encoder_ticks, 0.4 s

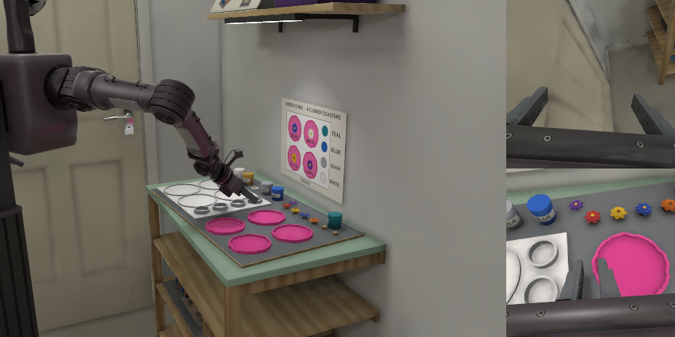R joints 58 89 -97 109 -9 -43 -64, 485 -501 865, 64 -39 -66, -53 -85 0, 18. L joints -15 118 -80 112 61 12 -124, 304 496 918, 78 -23 -58, -53 -73 -42, 110. Torso joints 743. Base. Camera -789 -1325 1389, 81 52 -27, 54 -84 0
2713,3061,942,3292,1944,1555,1318,18,1877,3393,1135,3327,2746,2183,638,110,743,0,0,2048

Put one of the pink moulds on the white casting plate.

2711,3060,940,3287,1949,1560,1314,18,1877,3392,1135,3327,2746,2183,638,110,743,0,0,2048
